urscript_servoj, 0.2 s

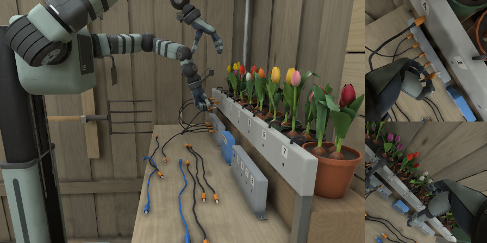R joints 131 -12 73 61 76 -12 -16, 549 82 1210, 0 0 -100, 100 0 0, 81, tips 13 -10 103, 18 89 104, 3 90 105, -11 90 102. L joints 99 42 68 90 55 2 65, 586 193 956, 41 -69 -60, 0 -66 75, 2, tips 14 -28 90, 16 -46 92, 6 -38 52, -8 -37 46. Torso joints 800. Base. Camera 405 -891 1198, 5 96 -26, 100 -6 -1
servoj([2.2912, -0.2101, 1.2762, 1.0625, 1.3328, -0.2108, -0.2840]) # right
rq_move(0) # right
set_thumb([0.013, -0.010, 0.103]) # right
set_index([0.018, 0.089, 0.104]) # right
set_middle([0.003, 0.090, 0.105]) # right
set_ring([-0.011, 0.090, 0.102]) # right
servoj([1.7220, 0.7327, 1.1938, 1.5695, 0.9539, 0.0377, 1.1356]) # left
rq_move(249) # left
set_thumb([0.014, -0.028, 0.090]) # left
set_index([0.016, -0.046, 0.092]) # left
set_middle([0.006, -0.038, 0.052]) # left
set_ring([-0.008, -0.037, 0.046]) # left
set_torso([0.800])
set_base([0.000, 0.000, 0.0000])

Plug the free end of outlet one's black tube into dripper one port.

servoj([2.2899, -0.2091, 1.2764, 1.0644, 1.3320, -0.2096, -0.2832]) # right
servoj([1.7207, 0.7287, 1.1955, 1.5603, 0.9588, 0.0311, 1.1321]) # left
rq_move(255) # left
set_thumb([0.017, -0.041, 0.083]) # left
set_index([0.018, -0.034, 0.084]) # left
set_ring([-0.008, -0.036, 0.046]) # left
set_base([0.000, 0.000, -0.0001])
